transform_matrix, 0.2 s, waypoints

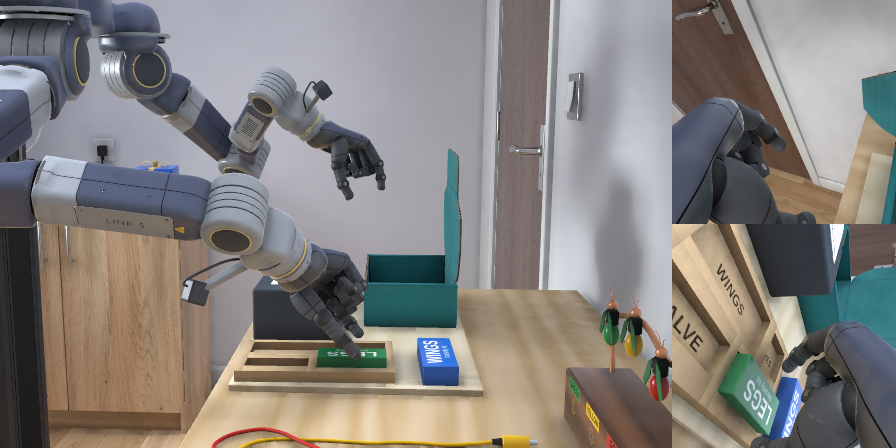R 499 -326 54, 63 -1 -77, 3 100 1, 43, tips 16 8 124, 16 87 125, 7 44 68, -10 41 60, -21 40 55. L 504 166 182, 33 -16 -93, -74 -66 -15, 40, tips 15 -9 125, 15 -84 125, 6 -44 75, -10 -40 66, -22 -39 60. Base. Camera 524 -1268 347, -5 99 -16, 100 5 0
right matrix: -0.772 0.028 0.634 0.499 0.027 1.000 -0.012 -0.326 -0.635 0.007 -0.773 0.054; gripper: 0.043; thumb: 0.016 0.008 0.124; index: 0.016 0.087 0.125; middle: 0.007 0.044 0.068; ring: -0.010 0.041 0.060; little: -0.021 0.040 0.055
left matrix: 0.585 -0.741 0.329 0.504 -0.738 -0.655 -0.164 0.166 0.337 -0.147 -0.930 0.182; gripper: 0.040; thumb: 0.015 -0.009 0.125; index: 0.015 -0.084 0.125; middle: 0.006 -0.044 0.075; ring: -0.010 -0.040 0.066; little: -0.022 -0.039 0.060
base: 0.000 0.000 0.000

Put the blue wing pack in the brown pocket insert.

right matrix: -0.771 0.141 0.621 0.511 0.109 0.990 -0.090 -0.324 -0.628 -0.002 -0.778 0.061; gripper: 0.038; thumb: 0.015 0.010 0.124; index: 0.015 0.083 0.125; middle: 0.007 0.044 0.073; ring: -0.010 0.040 0.065; little: -0.022 0.039 0.058
left matrix: 0.585 -0.741 0.330 0.504 -0.738 -0.655 -0.165 0.166 0.338 -0.147 -0.930 0.182; gripper: 0.039; thumb: 0.015 -0.010 0.124; middle: 0.006 -0.043 0.074; little: -0.021 -0.039 0.059
